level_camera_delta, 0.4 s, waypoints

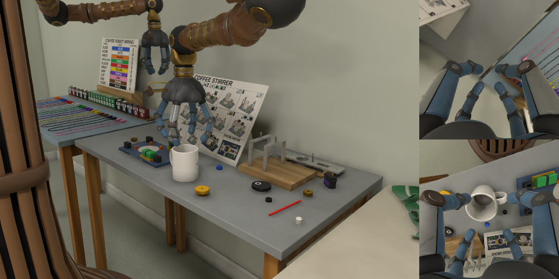R -77 315 1012, -1 100 0, 30 0 96, 105, tips 0 -62 179, 62 0 179, 0 62 179, -62 0 178. L -242 185 1579, 0 100 0, -76 0 -65, 42, tips 0 31 179, 31 0 179, 0 -31 179, -31 0 179. Base. Camera 452, 0 31 95, 100 -1 0

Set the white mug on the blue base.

R500501499500505500491t500505500i495500500m500495500r504500500 L500500500500500501501t500501500i501500500m500499500r500500500 B501500500
